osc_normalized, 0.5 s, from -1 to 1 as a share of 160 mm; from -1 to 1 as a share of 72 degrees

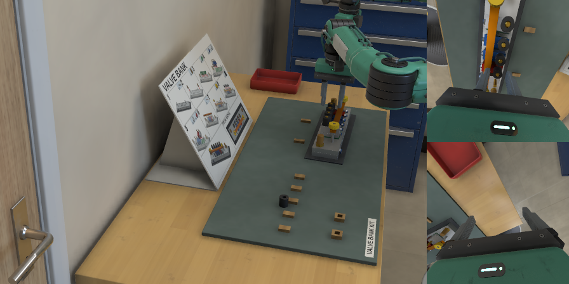R 704 -51 151, 0 0 -100, 0 -100 0, 110. L 584 284 103, 0 0 -100, 95 30 0, 36. Base. Camera -92 1880 837, 50 -74 -46, -82 -57 2

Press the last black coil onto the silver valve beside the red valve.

[-0.002, 0.000, 0.001, 0.000, 0.000, 0.000, -1.00, -0.127, 0.572, 0.158, 0.000, 0.000, 0.000, 0.34, 0.000, 0.000, 0.000]
